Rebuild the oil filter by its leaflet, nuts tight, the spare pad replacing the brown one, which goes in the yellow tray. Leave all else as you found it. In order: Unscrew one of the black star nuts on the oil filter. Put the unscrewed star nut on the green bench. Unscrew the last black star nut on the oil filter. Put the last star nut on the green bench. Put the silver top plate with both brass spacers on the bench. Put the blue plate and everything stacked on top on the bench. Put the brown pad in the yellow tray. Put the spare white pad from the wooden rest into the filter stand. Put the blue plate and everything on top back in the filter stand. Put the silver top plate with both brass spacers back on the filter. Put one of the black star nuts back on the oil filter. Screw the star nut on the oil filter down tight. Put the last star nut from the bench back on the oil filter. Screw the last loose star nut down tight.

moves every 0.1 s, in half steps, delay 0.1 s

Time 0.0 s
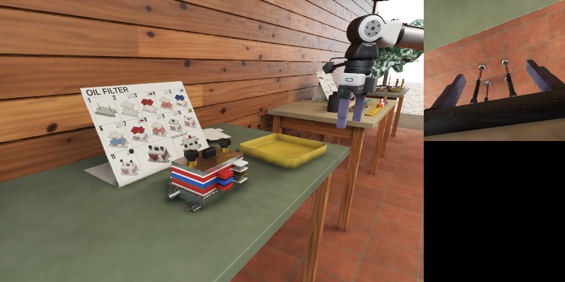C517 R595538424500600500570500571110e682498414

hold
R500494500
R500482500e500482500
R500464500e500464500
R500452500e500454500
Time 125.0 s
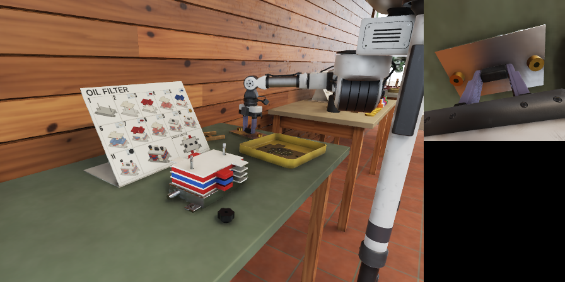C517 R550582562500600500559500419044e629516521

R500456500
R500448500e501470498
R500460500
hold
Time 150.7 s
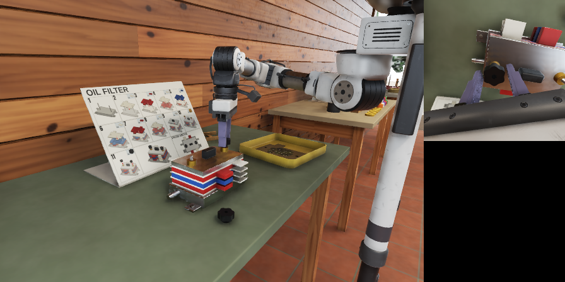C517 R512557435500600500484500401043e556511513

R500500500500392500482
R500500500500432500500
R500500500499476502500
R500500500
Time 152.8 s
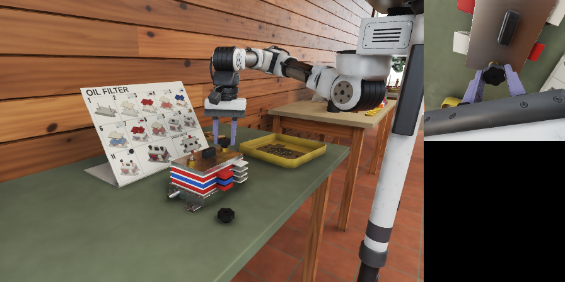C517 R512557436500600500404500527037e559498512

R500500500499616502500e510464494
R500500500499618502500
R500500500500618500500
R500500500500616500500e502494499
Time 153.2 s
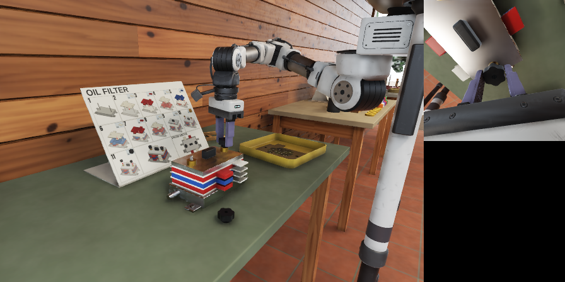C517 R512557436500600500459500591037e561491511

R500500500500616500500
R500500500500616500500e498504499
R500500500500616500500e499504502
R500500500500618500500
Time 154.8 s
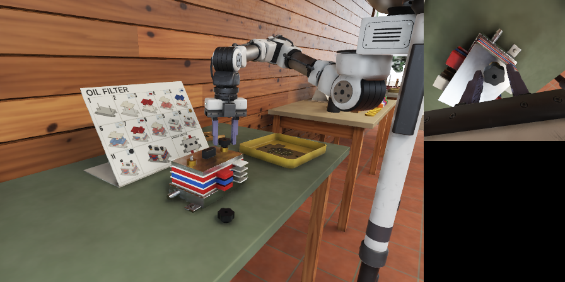C517 R512557436500600500596500530043e561489510

R500500500500384500500e492536506
R500500500500384500500
R500500500502384501500e491532504
R500500500502384501500
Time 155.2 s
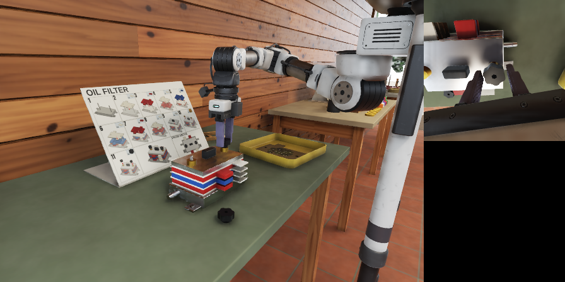C517 R512557436500600500540500592043e560497512

R500502500500382500500e493528502
R500502500500382500500
R500500500500384500500
R500500500500384500500e492526498
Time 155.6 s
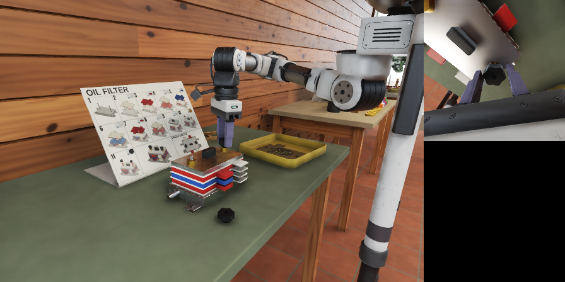C517 R512557436500600500455500589043e558504513

R500500500502384501500
R500500500502384501500
R500500500500384500500e494524498
R500500500500384500500
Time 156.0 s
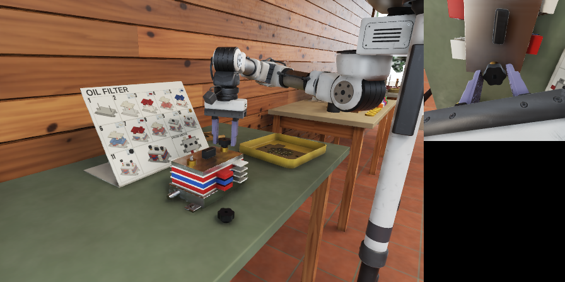C517 R512557436500600500403500523043e557510513

R500500500500382500500e496518499
R500500500500382500500e504484501
R500500500500384500500e504482501
R500500500502384501500
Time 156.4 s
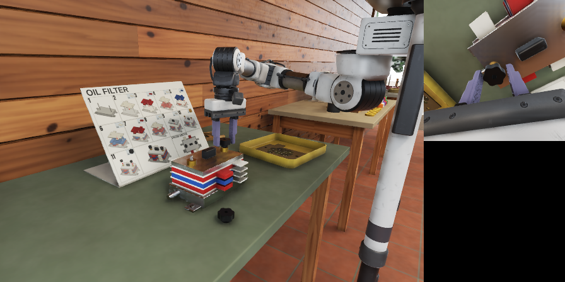C517 R512557436500600500420500440043e556512513

R500500500500384500500e496516499
R500500500500384500500e505488504
R500500500500384500500e505486504
R500500500500384500500e501504502
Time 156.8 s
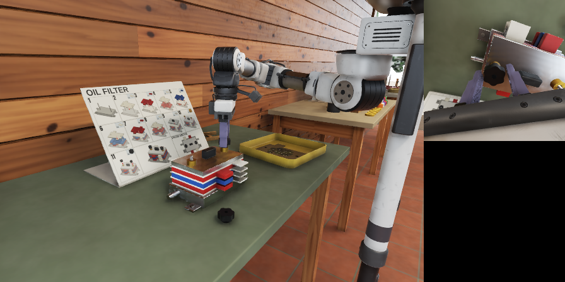C517 R512557436500600500494500400043e556512513

R500500500500390500482
R500500500500432500500
R500500500500476500500
hold
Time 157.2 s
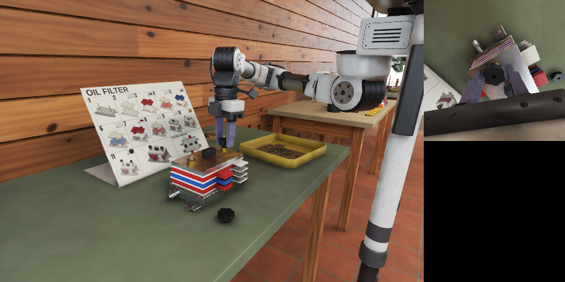C517 R512557436500600500554500416043e556514512

hold
hold
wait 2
R500500500500548500500e505486504
R500500500500596500500
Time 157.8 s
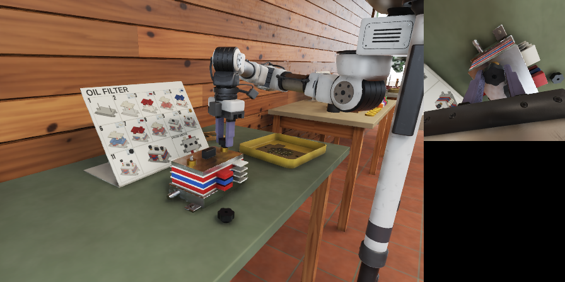C517 R512557436500600500555500416036e556514512

R500500500500616500500e506474502
R500500500500616500500
R500500500500616500500e506470500
R500500500500616500500
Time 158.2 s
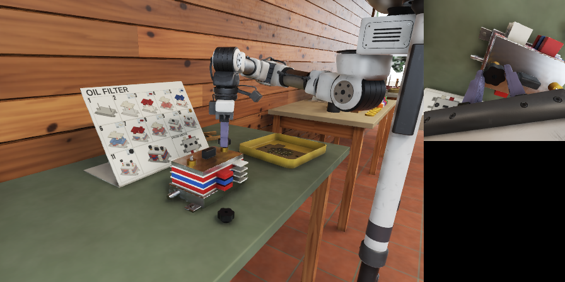C517 R512557436500600500480500402036e557509513

R500500500500618500500
R500500500500618500500e505472497
R500500500500616500500
R500500500500616500500e507464496
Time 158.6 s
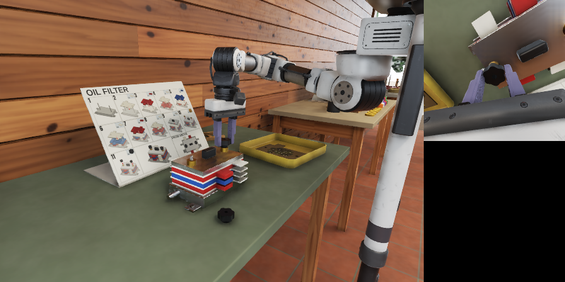C517 R512557436500600500412500453036e558503512

R500500500500616500500
R500500500500618500500e509464496
R500500500500618500500
R500500500500616500500e507464491
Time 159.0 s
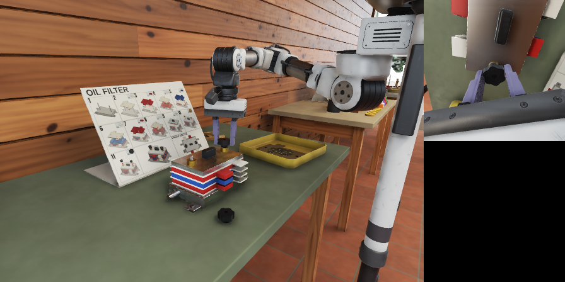C517 R512557436500600500407500537036e560496512

R500500500500616500500
R500500500500616500500e504482495
R500500500500616500500e501496498
R500500500500618500500e500498500
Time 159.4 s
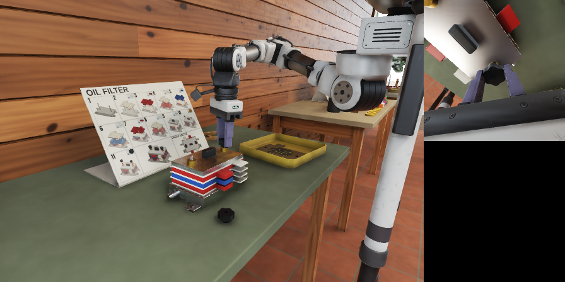C517 R512557436500600500469500595036e561490510

R500500500500618500500e498508501
R500500500500616500500
R500500500500616500500e498504499
R500500500500616500500e498504499
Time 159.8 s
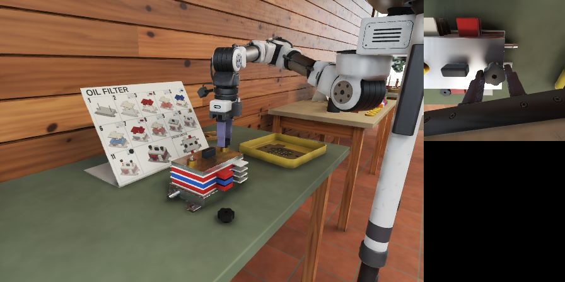C517 R512558436500600500553500585036e561490510

R500500500500618500500
R500500500500610500510
R500500500500568500507
R500500500500524500500
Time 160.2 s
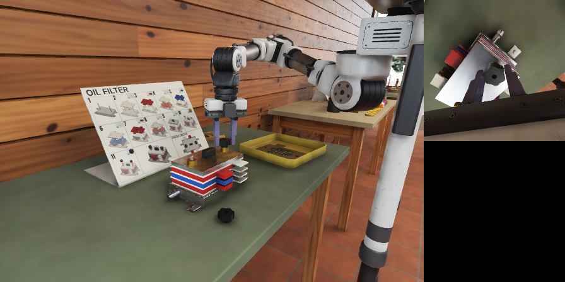C517 R512558436500600500599500516036e561488510

hold
hold
hold
R500500500500492500500
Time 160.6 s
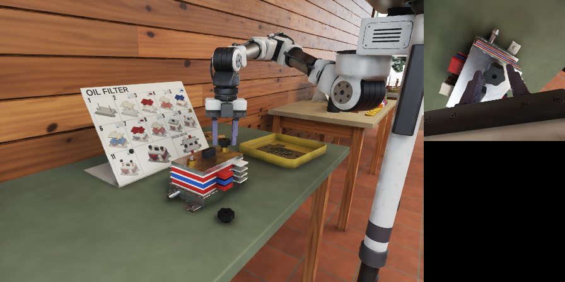C517 R512558436500600500600500505043e562487510

R500500500500452500500e497512503
R500500500500408500500
R500500500500388500500e493534509
R500502500500384500500
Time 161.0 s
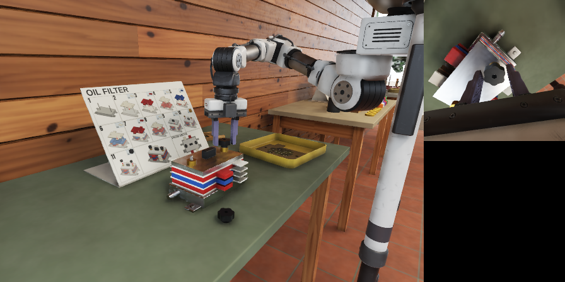C517 R512557436500600500592500539043e561490510

R500500500500384500500e492534506
R500500500500384500500
R500500500502384501500e493528504
R500500500502382501500
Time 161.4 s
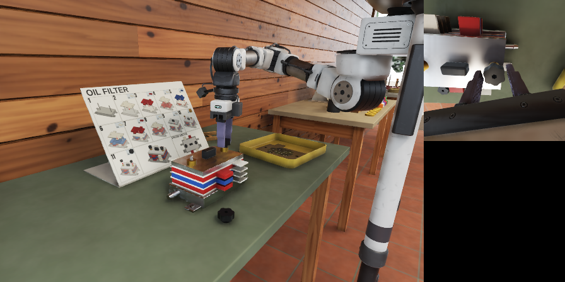C517 R512558436500600500529500596043e559498512

R500500500500382500500
R500500500500384500500e494526500
R500500500500384500500
R500500500502384501500
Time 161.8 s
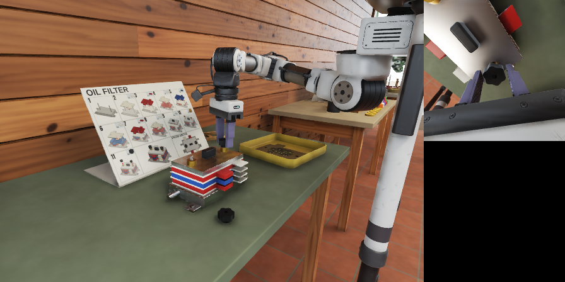C517 R512558436500600500445500584043e558504513

R500502500502384501500e494526500
R500500500500384500500
R500500500500384500500e496518499
R500500500500384500500
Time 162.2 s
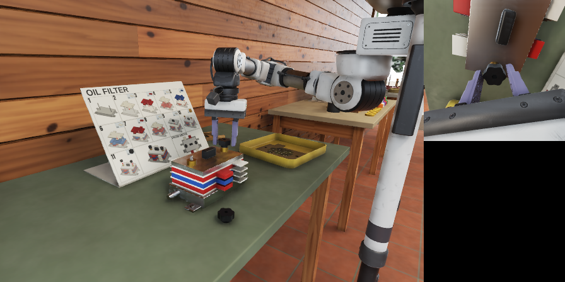C517 R512558436500600500401500512043e557511513

R500500500502384501500e498502499
R500500500502384501500e502484501
R500500500500382500500e502494501
R500500500500382500500
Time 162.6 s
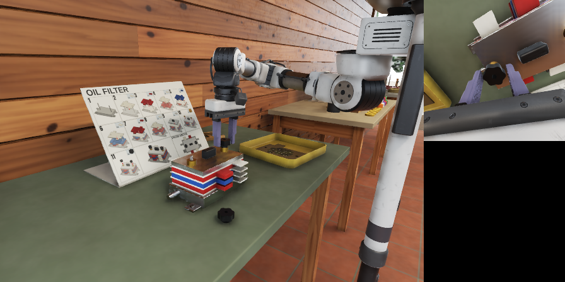C517 R512558436500600500427500432043e556511513

R500500500500384500500e495514496
R500500500500384500500e504484501
R500500500500384500500e504484501
R500500500500392500482
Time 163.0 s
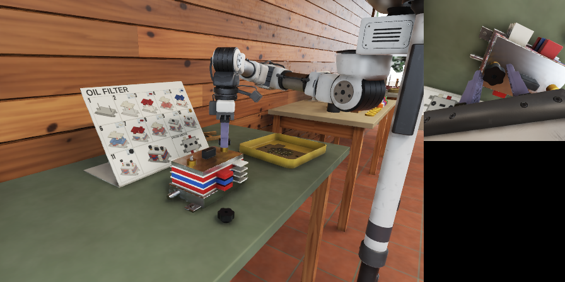C517 R512558436500600500505500400043e556512513

R500500500500432500500
R500500500500476500500
R500500500
R500500500500500500500
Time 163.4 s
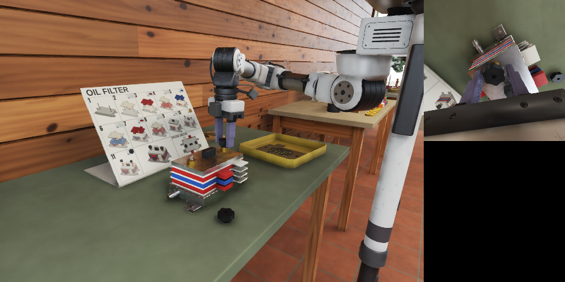C517 R512558436500600500554500416036e556513513

hold
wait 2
R500500500500548500500e504484501
R500500500500598500500
R500500500500616500500e506476502
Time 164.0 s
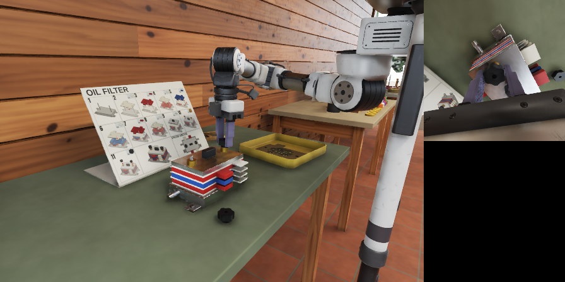C517 R512558436500600500542500409035e556512513

R500500500500616500500e504474499
R500500500500616500500e506470500
R500500500500616500500
R500500500500616500500e508468500
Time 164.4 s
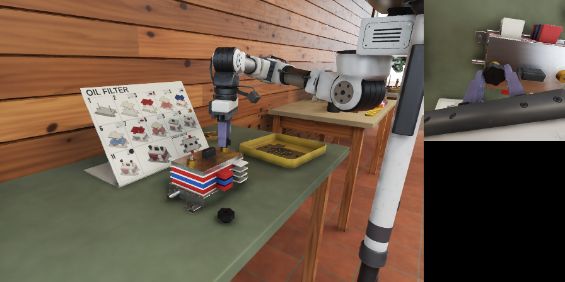C517 R512558436500600500458500409035e557506513

R500500500500618500500
R500500500500618500500
R500500500500616500500e505470495
R500500500500616500500
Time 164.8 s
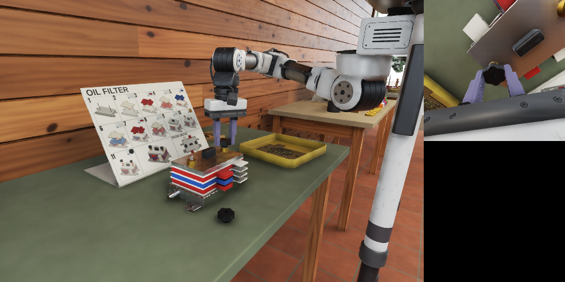C517 R512558436500600500403500474035e559501512

R500500500500616500500e508462494
R500500500500616500500
R500500500500618500500e508462492
R500500500500618500500e505478495
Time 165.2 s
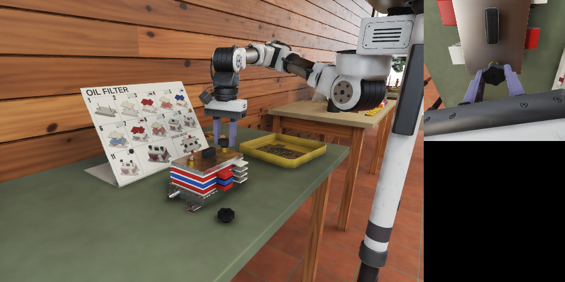C517 R512558436500600500418500557035e560493511

R500500500500616500500e500500500
R500500500500616500500
R500500500500616500500e500500500
R500502500500618500500e500502500
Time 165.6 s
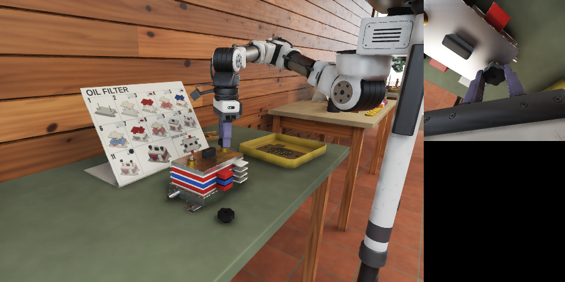C517 R512558436500600500490500600035e561490510

R500500500500618500500e501496498
R500500500500618500500e499504502
R500500500500618500500
R500500500500618500500e501494498
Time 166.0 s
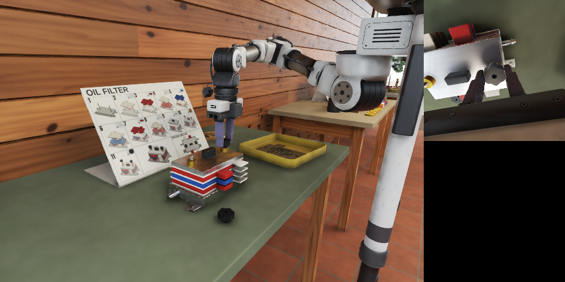C517 R512558436500600500570500571035e561490511

R500500500500610500500e499504502
R500500500500570500500
R500500500500528500500
hold
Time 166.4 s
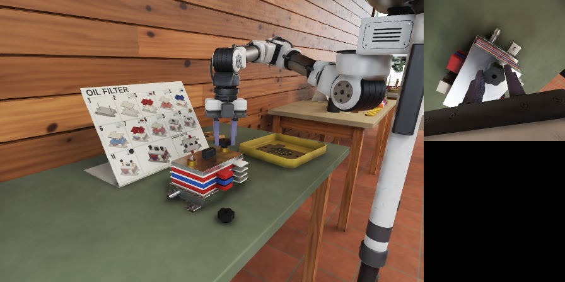C517 R512558436500600500600500509035e561490511

hold
R500500500500504500515
hold
hold
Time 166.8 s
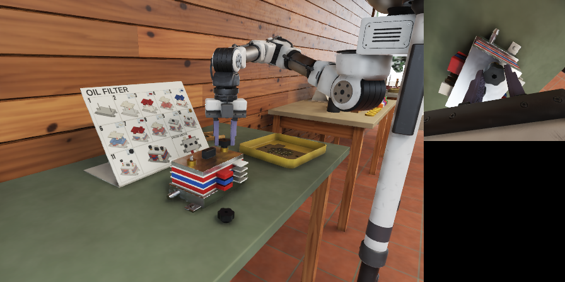C517 R512558436500600500600500507036e561490510

hold
hold
hold
R500496500
R500472500500494500500
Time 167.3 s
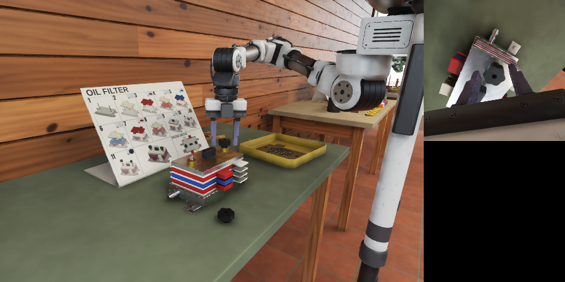C517 R512558436500600500600500505050e561490510

R501446498500482500500
R501438490500448500500
R500446479500412500500
R497460466500396500500e463520485
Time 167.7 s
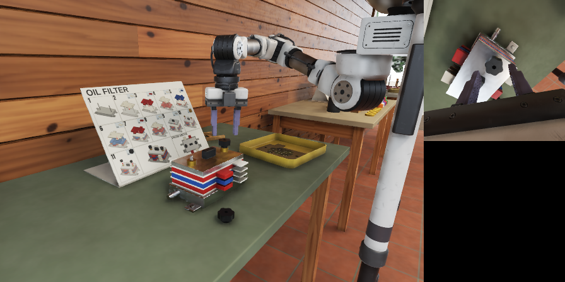C517 R512548435500600500597500524050e561488510

R498474456500392500500e453518476
R499490444500392500500e442524469
R500504435500392500500e434528461
R498516427500392500500
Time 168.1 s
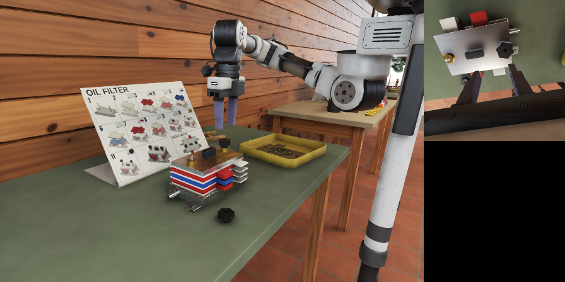C517 R512542426500600500551500586050e551493506

R499524423502394501500
R498534418500394500500
R498540418500392500500e434540438
R498546418500392500500e441536436
